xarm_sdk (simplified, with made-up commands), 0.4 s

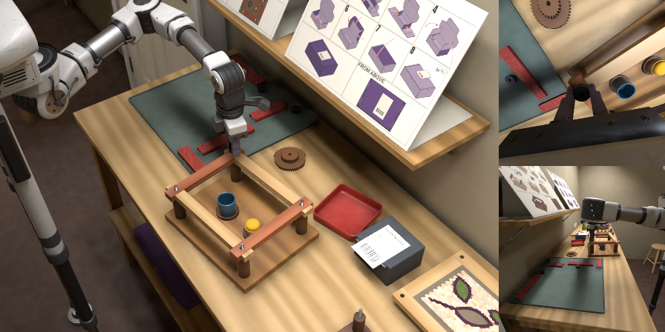R 612 -266 941, 0 0 -100, -24 -97 0, 27. Base. Camera 49 -1279 2018, 37 61 -70, 83 -55 -4
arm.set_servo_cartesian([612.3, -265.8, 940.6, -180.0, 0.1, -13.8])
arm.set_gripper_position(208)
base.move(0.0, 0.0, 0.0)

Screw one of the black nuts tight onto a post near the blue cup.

arm.set_servo_cartesian([613.2, -267.3, 938.5, -180.0, 0.1, -66.8])
arm.set_gripper_position(125)
base.move(-0.2, -0.1, 0.0)
